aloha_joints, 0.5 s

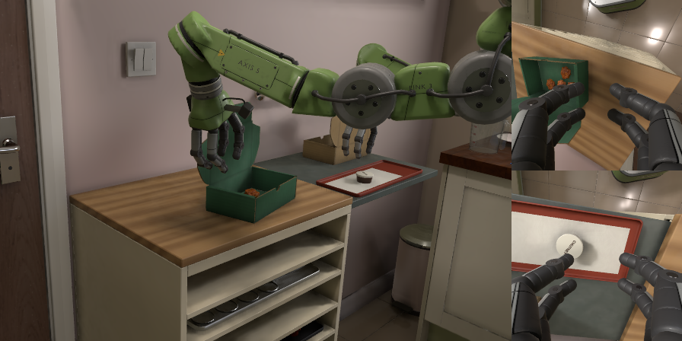R joints 28 -16 69 52 47 -128 -65, 460 -393 958, 5 0 -100, 12 99 0, 54, tips 19 -35 146, 18 35 146, -18 35 147, -18 -35 147. L joints 7 14 54 41 82 -145 -35, 583 164 1040, -2 -38 -93, 6 92 -38, 29, tips 18 23 147, 18 -23 146, -18 -22 146, -18 23 146. Torso joints 814. Base. Camera 73 1050 1327, 42 -86 -29, -89 -45 5
[0.123, 0.241, 0.943, 0.722, 1.425, -2.535, -0.604, 0.23, 0.018, 0.023, 0.147, 0.018, -0.023, 0.146, -0.018, -0.022, 0.146, -0.018, 0.023, 0.146, 0.489, -0.285, 1.209, 0.908, 0.819, -2.234, -1.132, 0.43, 0.019, -0.035, 0.146, 0.018, 0.035, 0.146, -0.018, 0.035, 0.147, -0.018, -0.035, 0.147, 0.814, 0.000, 0.000, 0.000]

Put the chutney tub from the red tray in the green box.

[0.123, 0.240, 0.943, 0.723, 1.425, -2.535, -0.605, 0.23, 0.018, 0.023, 0.147, 0.018, -0.023, 0.146, -0.018, -0.022, 0.146, -0.018, 0.023, 0.146, 0.605, -0.228, 1.153, 0.892, 0.798, -2.206, -1.254, 0.44, 0.019, -0.035, 0.146, 0.018, 0.036, 0.146, -0.018, 0.036, 0.147, -0.018, -0.036, 0.147, 0.814, 0.000, 0.000, 0.000]
